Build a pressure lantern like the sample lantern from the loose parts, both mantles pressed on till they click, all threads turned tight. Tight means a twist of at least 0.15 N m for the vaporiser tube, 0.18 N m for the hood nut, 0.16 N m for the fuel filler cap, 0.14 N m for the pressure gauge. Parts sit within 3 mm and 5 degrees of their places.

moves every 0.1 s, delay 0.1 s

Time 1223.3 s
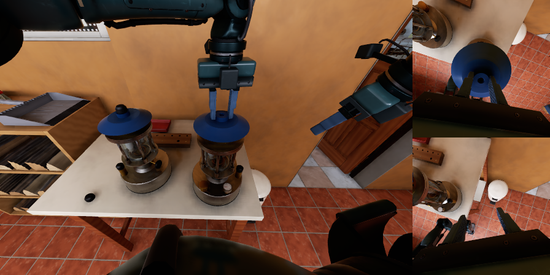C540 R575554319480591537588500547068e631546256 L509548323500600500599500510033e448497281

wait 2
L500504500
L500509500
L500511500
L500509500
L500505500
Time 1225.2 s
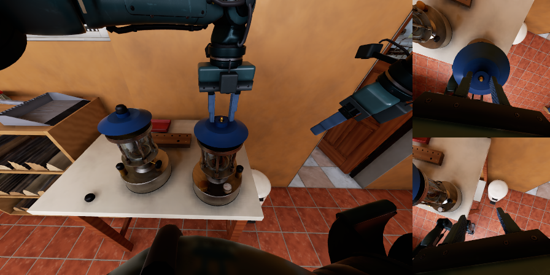C540 R575554319480591537588500547068e631546256 L509547322500600500599500510039e447495279

L483482463500496500500
L474492463500496500500
L464507473499496500500
L457518483499496500500
L453524489499496500500
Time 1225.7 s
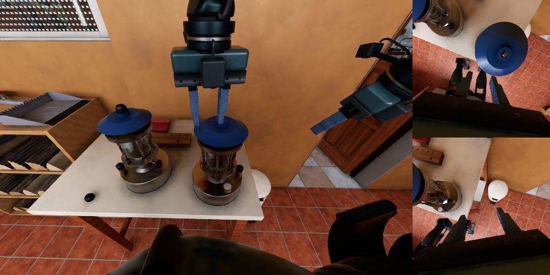C540 R575554319480591537588500547068e631546256 L496544305500600500599500517039e427487271

L453524491500496500500
L454524491500496500500
L454524491499496501500e461507484
L453524491499496501500
L454524491500496501500
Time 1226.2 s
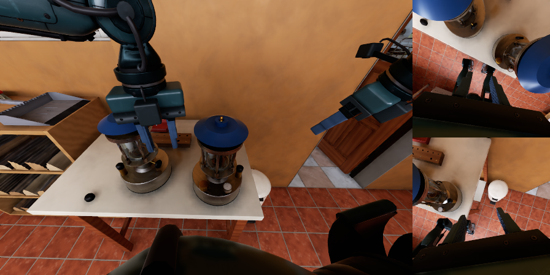C540 R575554319480591537588500547068e631546256 L471557300500600500597500524039e405492263

L454525491500496500500
L454525491500496500500
L454525492500496501500
L454527494500496501500e470519477
L455529496500496501500e473520478
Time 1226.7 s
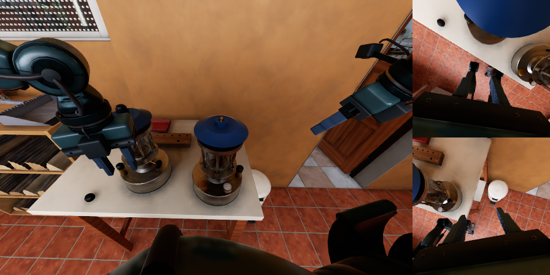C540 R575554319480591537588500547068e631546256 L446570296500600500595500532039e386502251

L457530498500496501500e476522480
L458532500500497501500e476530482
L460534502500497500500e477536484
L461536504500496500500e480538486
L462537506500496501500e485532489
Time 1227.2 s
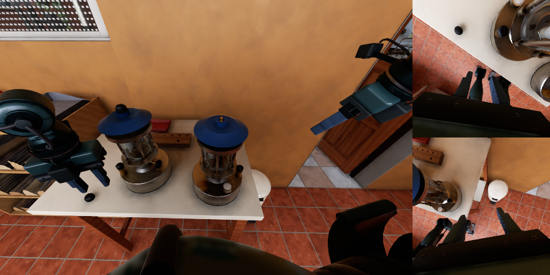C540 R575554319480591537588500547068e631546256 L424588295501600500593499538039e373519242

L463538507500496501500e489530491
L464537508500496501500e491526491
L464536507500496501500
L468533507501497500500
L475526505501497500500e497516496
